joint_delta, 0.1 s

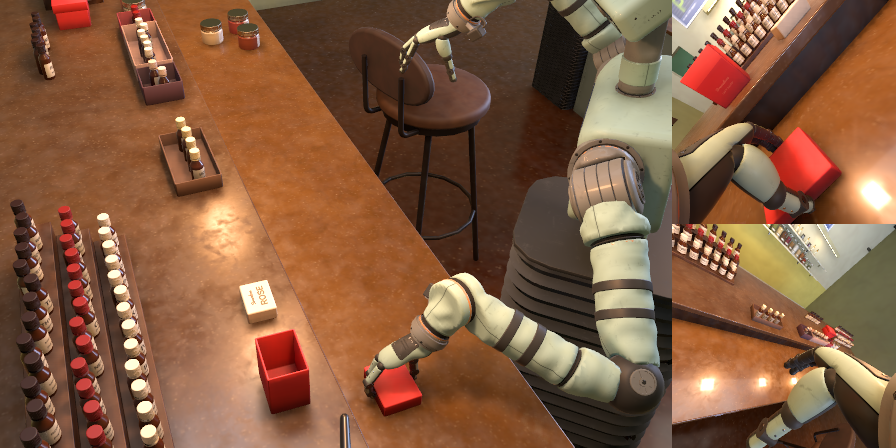R joints 133 34 -76 97 -124 112 -124, 398 74 358, 0 0 -100, 100 0 0, 81, tips 13 -10 103, 18 89 104, 3 90 105. L joints -26 47 33 128 63 -98 76, 282 538 23, 0 1 -100, -71 -70 0, 65, tips 13 -1 105, 17 -78 106, 3 -79 105. Torso joints 268. Camera 85 1223 986, 31 -69 -65, -92 -40 0

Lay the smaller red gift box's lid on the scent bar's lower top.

L501498498499496502499486t500483500i500511500m500506500
